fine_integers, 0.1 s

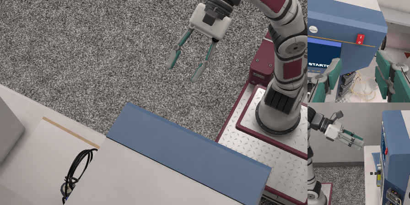R 671 -184 1609, 87 -12 -48, -1 -97 23, 51. Camera 1168 114 2576, -36 -29 -89, -48 87 -9
67093,-18401,160871,25357,1554,14802,5115

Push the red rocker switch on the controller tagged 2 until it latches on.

65546,-18010,161808,25376,1603,14683,9121
